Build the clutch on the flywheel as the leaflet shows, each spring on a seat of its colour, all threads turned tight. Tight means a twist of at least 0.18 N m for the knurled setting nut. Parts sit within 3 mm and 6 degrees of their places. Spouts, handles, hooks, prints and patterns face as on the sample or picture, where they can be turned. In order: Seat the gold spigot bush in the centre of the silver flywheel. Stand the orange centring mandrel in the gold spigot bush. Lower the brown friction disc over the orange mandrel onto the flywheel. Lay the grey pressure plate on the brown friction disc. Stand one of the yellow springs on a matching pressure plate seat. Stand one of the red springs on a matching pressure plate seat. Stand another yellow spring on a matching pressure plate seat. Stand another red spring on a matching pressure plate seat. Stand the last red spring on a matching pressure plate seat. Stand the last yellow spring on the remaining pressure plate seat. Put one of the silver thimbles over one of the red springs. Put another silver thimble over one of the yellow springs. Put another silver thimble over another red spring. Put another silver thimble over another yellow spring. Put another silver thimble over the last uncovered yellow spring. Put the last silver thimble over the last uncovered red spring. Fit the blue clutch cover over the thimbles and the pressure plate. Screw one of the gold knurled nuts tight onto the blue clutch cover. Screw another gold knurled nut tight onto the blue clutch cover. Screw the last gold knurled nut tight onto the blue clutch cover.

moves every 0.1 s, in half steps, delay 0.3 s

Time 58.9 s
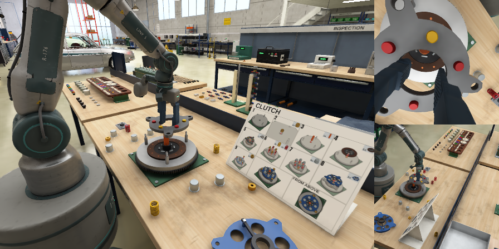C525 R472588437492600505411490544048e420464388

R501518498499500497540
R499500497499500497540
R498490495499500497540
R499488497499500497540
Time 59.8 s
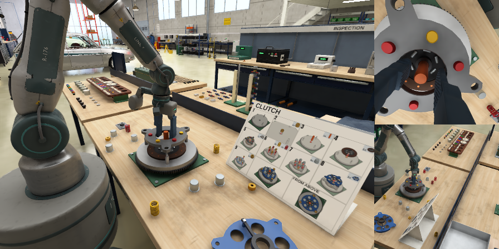C525 R469598429491599504409490539048e423464389

R499488497499500497540
R499486497499500497540
R499488497499500497540
R501490498499500497540
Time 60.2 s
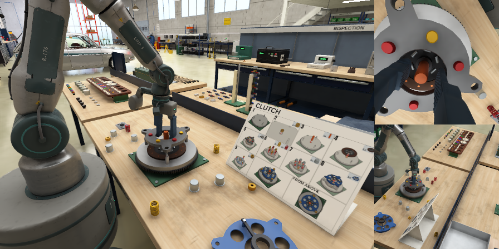C525 R470598429491600504409490539048e423464389

R501496498499500496540
R499500497499500496540
R497502497499500497540
R499500497499500497540
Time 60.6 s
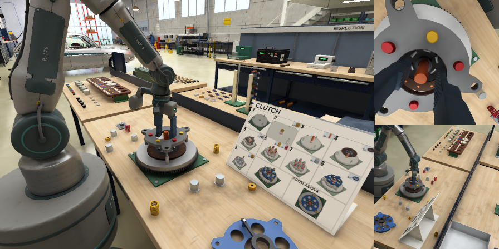C525 R470598429491600504409490539048e423464389

R501494498499500497540
R501488498499500497540
R501486498501500498540
R499486496501500496540
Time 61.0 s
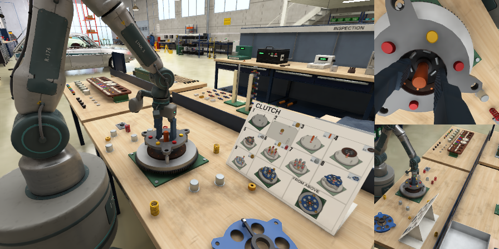C525 R470601429491600504409491539048e425465390

R499488496499500496540
R499488497499500497540
R500488500499500497540
R501488498499500497540
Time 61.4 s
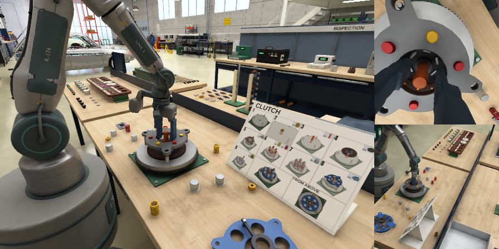C525 R470601429491600504409490539048e425465390

R499486496499500497540
R499486497499500497540
R501488498499500497540
R501488498499500497540
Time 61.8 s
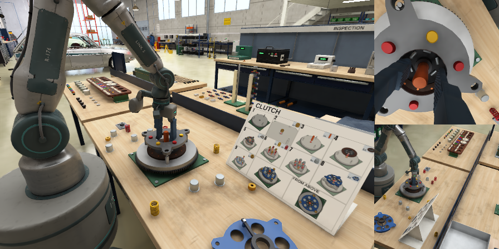C525 R470601429491600504409491539048e425465390

R499490497499500497540
R499496497499500496540
R499506497499500496540
R501518498501500498540
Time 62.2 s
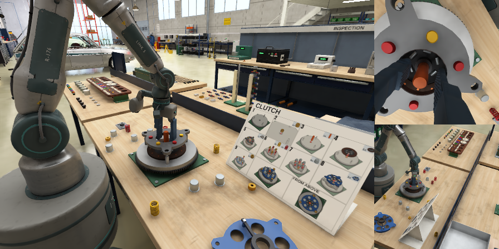C525 R470601429491600503409490539048e425465390

R501526498501500498540
R499524496499500497540
R499514497499500497540
R499506497499500497540
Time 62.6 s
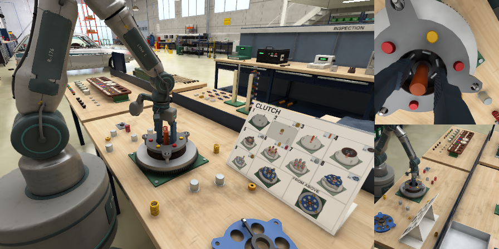C525 R470606429491600504409490539048e427466392

R501502498499500496540
R499502497499500497540
R499502497500500500540
R499502497500500500540
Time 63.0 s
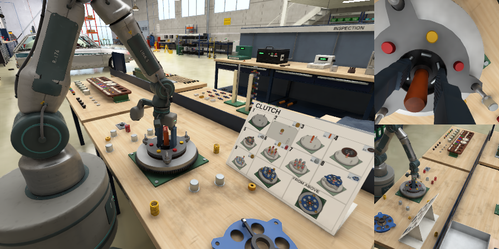C525 R470610429492600504409491540048e431468394

R499502497500500500540
R499500497500500500540
R499500497500500500540
R499500497500500500540
R499500497500500500540
R499502497500500500540
R499502497500500500540
R499500497500500500540
R499500497500500500540
R499500497500500500540
R499502497500500500540
R499502497500500500540
R499500497500500500493
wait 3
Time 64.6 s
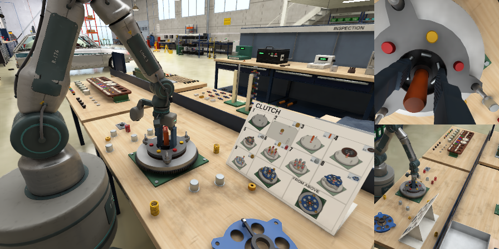C525 R470610429492600503409492540048e431468395

hold
R494498498
R497494497
hold
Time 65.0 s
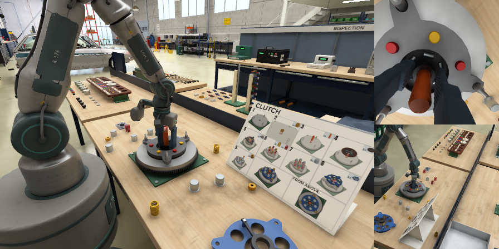C525 R470610429493600503409492540041e431468395

hold
hold
R497484497
R497464497
R498434499
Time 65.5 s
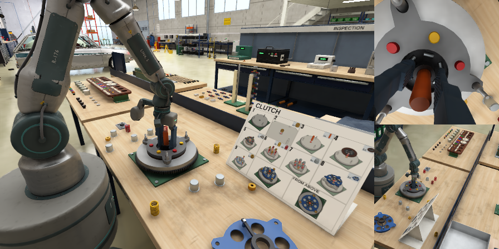C525 R470610429492600503409492540041e430468394

R502414501501500498503
R518412502501502498503
R538426505498504499503
R569462514498508499500
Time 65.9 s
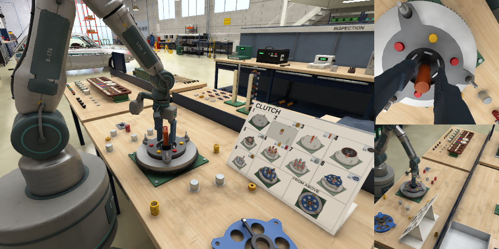C525 R470601429493600504409492540041e426466391

R591498519499512497500
R602522519497514497500
R602528519498514495500
R599532520498512495500
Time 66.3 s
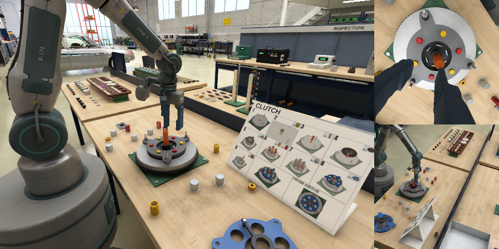C525 R480589431494600503410493543044e422464387

R597534519499512496496
R597538519498512495500
R598542518498512493500
R591546517498512493500
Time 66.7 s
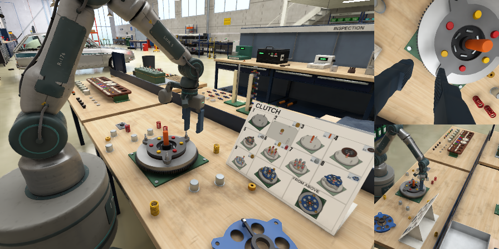C525 R501595436496600502414495552040e438471395

R581546516499512496500
R559540512499508496500
R534530506
R513514500
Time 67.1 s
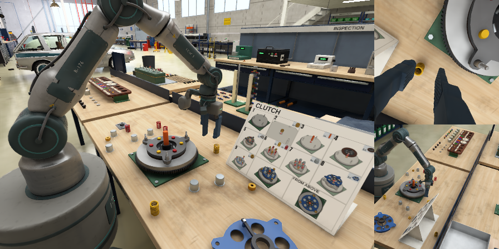C525 R521604440498600500419498559040e453482401

R503504499
hold
hold
R501508498
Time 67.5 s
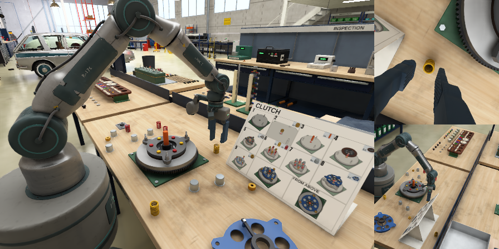C525 R527609441500600500421500561040e460489404

R501522498500502500500
R503540499
R501550498
R501544498
R499530497
